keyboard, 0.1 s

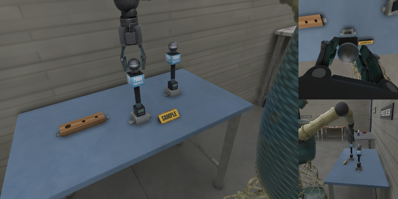R -77 247 667, 0 100 0, 100 0 9, 58. Base. Camera 526, -3 53 85, 100 6 0

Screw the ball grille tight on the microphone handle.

> a1 s1 q12
